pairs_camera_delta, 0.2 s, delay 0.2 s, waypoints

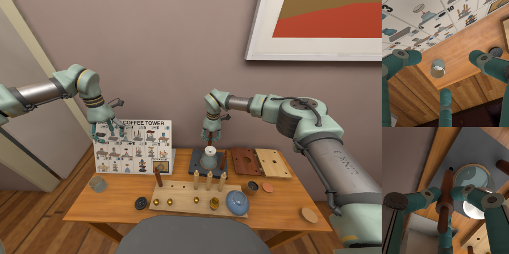R 107 58 693, 3 71 70, -15 70 -70, 16, tips 0 -15 145, 14 8 145, -15 8 145. L -349 32 562, 0 78 62, 100 2 -3, 69, tips 0 42 146, 37 -22 146, -37 -21 147. Base. Camera 645, 0 -78 -62

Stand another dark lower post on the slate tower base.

R: position x=+5 y=+1 z=+1 rotation rx=+0.0 ry=+0.0 rz=-0.2 grip=-15 thumb thumb_x=+0 thumb_y=+19 thumb_z=-11 index index_x=-24 index_y=-14 index_z=-16 middle middle_x=+24 middle_y=-14 middle_z=-16 | L: position x=+0 y=+1 z=+0 rotation rx=-0.2 ry=+0.3 rz=+0.3 grip=-1 thumb thumb_x=+0 thumb_y=+0 thumb_z=+0 index index_x=+0 index_y=+0 index_z=+0 middle middle_x=+1 middle_y=+0 middle_z=-1 | base forward=+1 left=+0 turn_left=+0.0
